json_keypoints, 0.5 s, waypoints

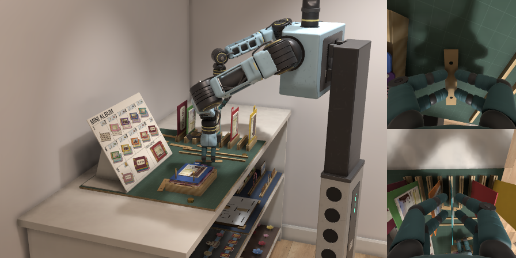R 530 -232 1001, 0 0 -100, -99 -15 0, 13, tips 19 -15 131, 19 15 131, -19 14 131, -19 -14 131. L 417 77 845, 0 0 -100, 45 -89 0, 9, tips 19 12 109, 19 -13 109, -19 -13 109, -19 12 109. Base. Camera -546 1863 1669, 48 -82 -32, -87 -50 0
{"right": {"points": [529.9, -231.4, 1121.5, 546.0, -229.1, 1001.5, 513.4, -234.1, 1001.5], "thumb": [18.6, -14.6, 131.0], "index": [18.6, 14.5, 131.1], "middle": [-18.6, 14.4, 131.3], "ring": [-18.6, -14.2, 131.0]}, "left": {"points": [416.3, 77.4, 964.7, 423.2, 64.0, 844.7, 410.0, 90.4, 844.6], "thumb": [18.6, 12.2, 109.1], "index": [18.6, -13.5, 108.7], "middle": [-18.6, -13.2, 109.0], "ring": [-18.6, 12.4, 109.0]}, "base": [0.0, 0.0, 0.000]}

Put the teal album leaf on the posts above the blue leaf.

{"right": {"points": [529.4, -231.5, 1109.6, 539.7, -229.9, 989.6, 519.5, -233.1, 989.6], "thumb": [18.6, -5.5, 131.0], "index": [18.6, 6.0, 131.2], "middle": [-18.6, 4.7, 131.3], "ring": [-18.6, -5.6, 131.0]}, "left": {"points": [400.8, 176.0, 1026.1, 406.6, 159.0, 907.0, 399.7, 177.8, 905.7], "thumb": [18.6, 9.5, 107.7], "index": [18.6, -9.9, 106.7], "middle": [-18.6, -9.2, 106.8], "ring": [-18.6, 8.8, 106.8]}, "base": [-0.1, -0.2, 0.000]}
